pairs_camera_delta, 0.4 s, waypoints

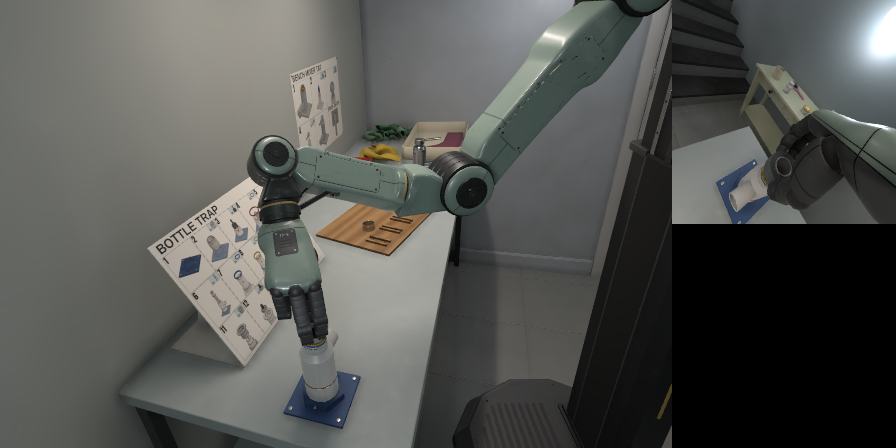R -40 154 652, 11 87 48, 15 46 -87, 41, tips 20 25 149, 31 85 150, 8 85 150, -14 51 67. Base. Camera 617, -10 -88 -47

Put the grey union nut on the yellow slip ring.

position x=+1 y=+5 z=+2 grip=-15 thumb thumb_x=+3 thumb_y=+35 thumb_z=-10 index index_x=-2 index_y=-18 index_z=-5 middle middle_x=-1 middle_y=-17 middle_z=-6 ring ring_x=+0 ring_y=-1 ring_z=+1
